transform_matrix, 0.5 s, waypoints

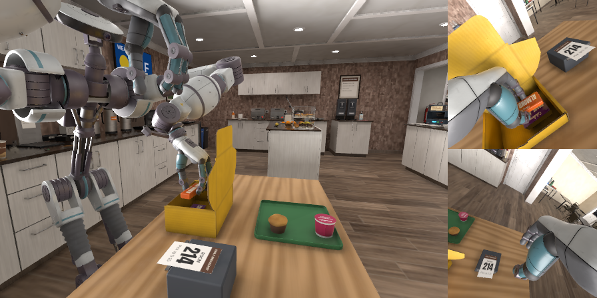R 709 -260 419, 0 0 -100, 100 0 0, 57, tips 21 19 153, 30 97 155, 6 97 154. L 570 8 121, 0 -2 -100, -99 -16 1, 30, tips 21 -30 153, 30 -80 154, 6 -80 154. Base. Camera 1006 -537 379, -50 85 -19, 86 51 0
right matrix: -0.001 1.000 -0.003 0.709 1.000 0.001 -0.002 -0.260 -0.002 -0.003 -1.000 0.419; gripper: 0.057; thumb: 0.021 0.019 0.153; index: 0.030 0.097 0.155; middle: 0.006 0.097 0.154
left matrix: 0.158 -0.987 -0.003 0.570 -0.987 -0.158 -0.022 0.008 0.021 0.006 -1.000 0.121; gripper: 0.030; thumb: 0.021 -0.030 0.153; index: 0.030 -0.080 0.154; middle: 0.006 -0.080 0.154
base: 0.000 0.000 0.000

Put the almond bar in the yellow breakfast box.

right matrix: -0.001 1.000 -0.001 0.709 1.000 0.001 -0.001 -0.260 -0.001 -0.001 -1.000 0.421; middle: 0.006 0.096 0.154
left matrix: 0.158 -0.987 0.004 0.572 -0.987 -0.158 -0.025 0.009 0.025 0.000 -1.000 0.116; gripper: 0.015; thumb: 0.022 -0.040 0.151; index: 0.030 -0.074 0.153; middle: 0.006 -0.077 0.153
